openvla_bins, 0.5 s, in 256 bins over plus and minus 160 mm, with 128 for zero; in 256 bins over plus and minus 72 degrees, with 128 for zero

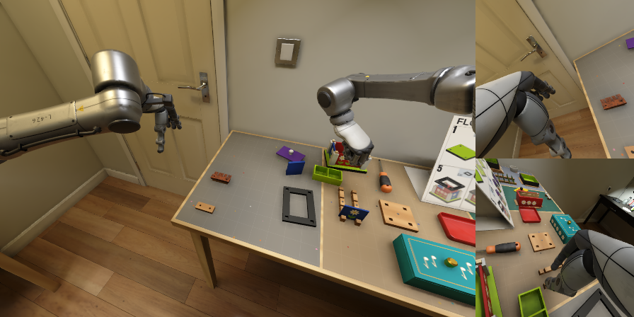R 385 4 646, 20 64 74, 44 62 -65, 7, tips 16 34 134, 16 67 136, 7 48 80, -11 44 71. L -203 -68 575, 0 75 66, -7 65 -75, 104, tips 9 10 133, 25 -112 135, 7 -113 135, -11 -113 131. Camera 565, 0 -75 -66

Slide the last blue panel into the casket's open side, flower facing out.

117 178 72 126 168 162 18 128 128 128 128 128 128 128 128 128 128 128 128 128 128 128 128 128 128 255 128 128 128 128 128 128 128 128 128 128 128 128
